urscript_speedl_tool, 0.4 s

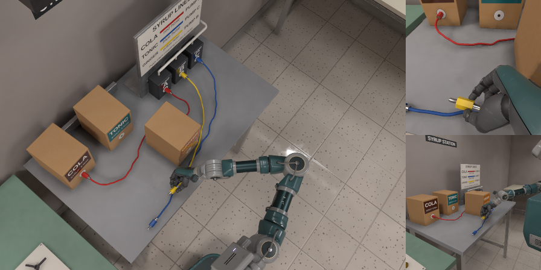R 25 1610 459, -36 78 -51, -72 12 68, 6, tips 14 31 124, 16 60 124, 6 45 62, -10 42 55, -22 42 50. Base. Camera 1665, 8 91 40, 100 -9 0

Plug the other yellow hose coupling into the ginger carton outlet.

speedl(in_tool([-0.017, -0.028, -0.069, -0.30, 0.08, 0.61]), a=5)
rq_move(255)
set_thumb([-0.003, 0.000, -0.003])
set_index([0.002, -0.002, -0.001])
set_middle([0.000, 0.000, 0.000])
set_ring([0.001, 0.003, 0.001])
set_little([0.000, 0.000, 0.000])
set_base([0.000, 0.000, 0.000])
